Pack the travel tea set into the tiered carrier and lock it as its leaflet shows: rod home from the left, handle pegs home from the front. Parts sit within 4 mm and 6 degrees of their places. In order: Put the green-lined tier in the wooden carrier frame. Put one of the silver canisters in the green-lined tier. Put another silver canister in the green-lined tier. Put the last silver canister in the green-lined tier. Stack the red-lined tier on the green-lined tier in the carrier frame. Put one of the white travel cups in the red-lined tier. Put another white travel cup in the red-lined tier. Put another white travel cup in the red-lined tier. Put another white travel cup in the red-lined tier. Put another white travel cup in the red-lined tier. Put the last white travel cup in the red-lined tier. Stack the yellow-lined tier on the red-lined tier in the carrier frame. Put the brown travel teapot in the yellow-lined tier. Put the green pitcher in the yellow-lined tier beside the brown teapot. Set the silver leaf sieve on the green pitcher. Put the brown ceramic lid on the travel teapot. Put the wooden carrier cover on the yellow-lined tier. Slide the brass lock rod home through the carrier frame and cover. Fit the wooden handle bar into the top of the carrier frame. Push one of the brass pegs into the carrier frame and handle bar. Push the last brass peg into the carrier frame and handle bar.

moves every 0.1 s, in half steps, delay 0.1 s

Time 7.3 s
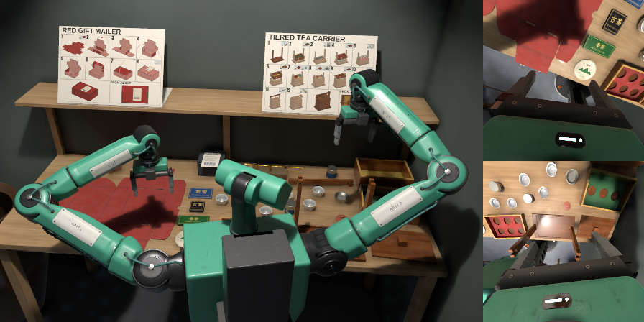C534 R592678554500600499599500516110e640663484 L423720536500600501599500516110e349692485

R501454498e499454502 L500454500e501456503
R499456497e499456502 L501456498e501456503
R499456497e499456502 L499456497e502458501
R499458497e499458502 L499458497e500458500
R499454497e499456502 L499456497e501458503
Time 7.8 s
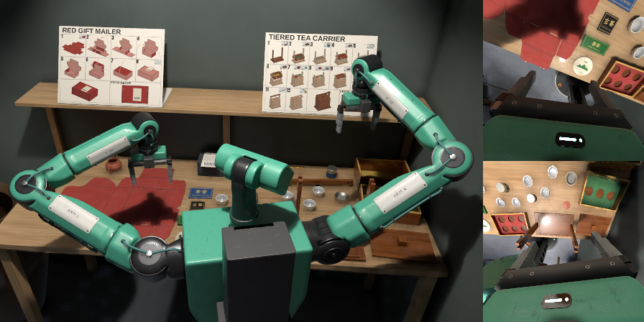C534 R592667554500600499599500516110e640651484 L423709536500600501599500516110e349680485

R499454497e499456502 L499454497e501456503
R499454497e499454502 L499454497e501456503
R499454497e499454502 L501454498e501456503
R499454497e499454502 L501456498e501456503
R499458497e499456502 L499458497e502456501
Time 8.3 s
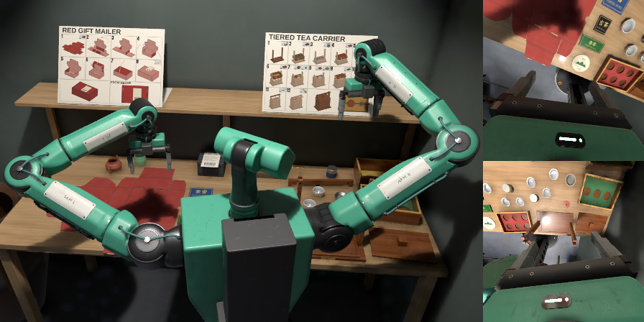C534 R592654554500600499599500516110e640639484 L423696536500600501599500516110e349668486

R501456498e499456502 L499456497e502456501
R501454498e499456502 L499454497e501456503
R499456497e499456502 L499456497e501458503
R499456497e499456502 L498456499e501458503
R499456497e499456502 L498456499e501456503
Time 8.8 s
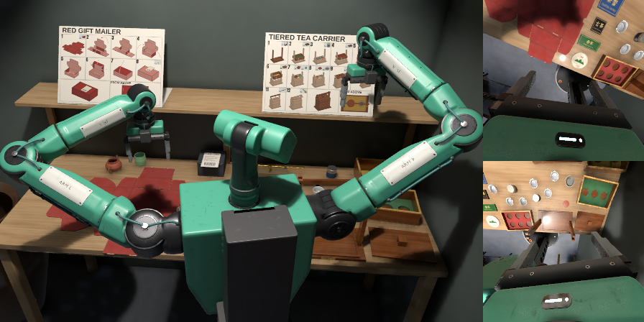C534 R592643554500600499599500516110e640628484 L423686536500600501599500516110e349656485

R499456497e499456502 L499456497e501456503
R499460497e501460503 L500460496e499458502
R500468496e504464502 L499468497e499462502
R499476497e502472501 L501478498e499472502
R499486497e499484502 L501486498e501486503
